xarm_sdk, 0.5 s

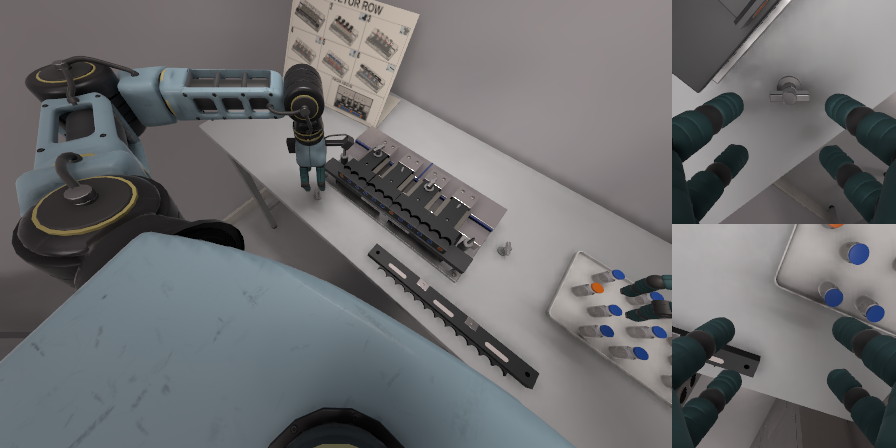R 381 -368 196, 0 0 -100, 20 -98 0, 56, tips 19 -36 131, 19 36 131, -19 36 131, -19 -36 131. L 387 266 88, 1 0 -100, -84 -54 -1, 47, tips 19 31 131, 19 -31 131, -19 -31 131, -19 31 131. Base. Camera 105 32 550, 38 23 -90, 52 -86 0
right.set_servo_cartesian([381.0, -367.8, 195.7, -180.0, 0.1, 11.3])
right.set_gripper_position(426)
right.move_thumb(18.6, -36.2, 131.2)
right.move_index(18.6, 36.0, 130.8)
right.move_middle(-18.6, 36.2, 130.8)
right.move_ring(-18.6, -36.0, 130.7)
left.set_servo_cartesian([386.8, 265.8, 87.7, -179.5, -0.1, -57.6])
left.set_gripper_position(354)
left.move_thumb(18.6, 31.4, 130.8)
left.move_index(18.6, -31.4, 131.2)
left.move_middle(-18.6, -31.2, 131.3)
left.move_ring(-18.6, 31.3, 131.1)
base.move(0.0, 0.0, 0.0)

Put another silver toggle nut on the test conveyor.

right.set_servo_cartesian([381.4, -367.9, 195.5, -180.0, 0.1, 11.3])
right.set_gripper_position(429)
right.move_thumb(18.6, -35.8, 131.2)
right.move_index(18.6, 36.6, 130.8)
right.move_middle(-18.6, 36.4, 130.8)
right.move_ring(-18.6, -36.7, 130.7)
left.set_servo_cartesian([381.1, 268.3, 62.1, -179.8, 0.1, -56.8])
left.set_gripper_position(356)
left.move_thumb(18.8, 31.1, 131.1)
left.move_index(18.6, -31.3, 131.1)
left.move_middle(-18.6, -30.9, 131.4)
left.move_ring(-18.6, 31.0, 131.3)
base.move(0.1, 0.0, 0.0)
